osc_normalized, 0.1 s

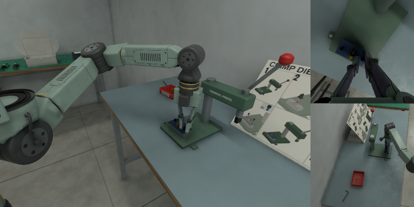R 654 -229 66, 0 0 -100, 22 -98 0, 14. Base. Camera 211 -467 416, 67 58 -47, 65 -76 -1

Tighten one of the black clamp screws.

[0.002, -0.003, 0.002, -0.004, 0.000, 0.326, 1.00, 0.000, 0.000, 0.000]
